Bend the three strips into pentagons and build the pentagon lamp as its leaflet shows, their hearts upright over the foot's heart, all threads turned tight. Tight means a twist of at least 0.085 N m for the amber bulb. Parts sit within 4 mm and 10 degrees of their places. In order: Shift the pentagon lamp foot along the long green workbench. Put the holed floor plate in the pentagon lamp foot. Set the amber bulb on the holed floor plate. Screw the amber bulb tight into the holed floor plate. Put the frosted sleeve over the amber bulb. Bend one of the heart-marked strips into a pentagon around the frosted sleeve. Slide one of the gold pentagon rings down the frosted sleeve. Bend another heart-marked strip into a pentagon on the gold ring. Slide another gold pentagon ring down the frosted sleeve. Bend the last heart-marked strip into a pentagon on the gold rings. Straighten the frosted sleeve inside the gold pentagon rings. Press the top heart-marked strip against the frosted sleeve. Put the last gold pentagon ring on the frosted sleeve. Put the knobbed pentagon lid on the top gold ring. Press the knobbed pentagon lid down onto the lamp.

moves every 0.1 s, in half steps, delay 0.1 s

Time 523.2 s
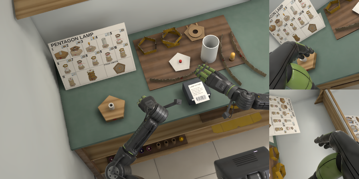C563 R556863446480571567423446534096t515488623i521606624m504606625r487607622l472604602e658861403 L490875417499600500542500409096t515512623i521394624m504394625r487393622l472396602e453856340

R524544469438534507500e481486513
R525538466445532503500e488484511
R525532464451530498500e488486511
R523526463457528496500e486488511
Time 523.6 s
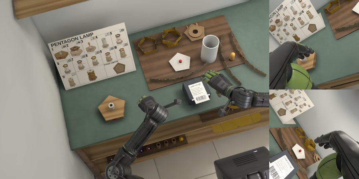C563 R562875438490594532439469572096t515488623i521606624m504606625r487607622l472604602e656858405 L490875417499600500542500409096t515512623i521394624m504394625r487393622l472396602e453856340

R523518465464524496500e491490508
R522514469471520493500e494490507
R519510472477518493500e494492507
R513506477483514495500
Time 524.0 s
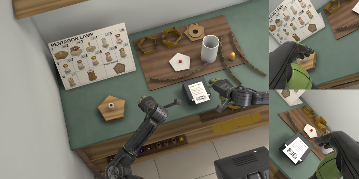C563 R567879431497600508452491587096t515488623i521606624m504606625r487607622l472604602e654856407 L490875417500600500542500409096t515512623i521394624m504394625r487393622l472396602e453856340

R509504484488510497500
R507500490492506498500
hold
hold
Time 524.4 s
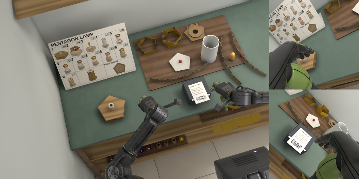C563 R569880427500600500458500591096t515488623i521606624m504606625r487607622l472604602e654855407 L490875417500600500542500409096t515512623i521394624m504394625r487393622l472396602e453856340

R499498498
hold
hold
R499496496
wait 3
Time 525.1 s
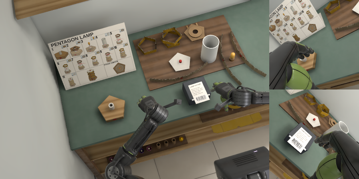C563 R569880427500600500458500591096t515488623i521606624m504606625r487607622l472604602e653855407 L490875417500600500542500409096t515512623i521394624m504394625r487393622l472396602e453856340

hold
Ri501500500r500487501l500497502
Ri502500500m501500500r500460494l502476507
Rm502500500r502439468l506444494
Ri502500500m502500500r503448451l507439465
Rr502475452l505461454
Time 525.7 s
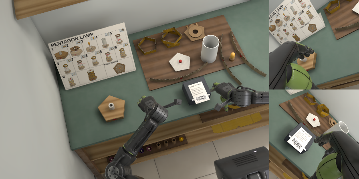C563 R569880427500600500458500591096t515488623i523606624m506606625r489545593l477549597e653855407 L490875417500600500542500409096t515512623i521394624m504394625r487393622l472396602e453856340

Rr501495473l502489464
Rl500500488
Rl501500497
Rl501500498 B503499504
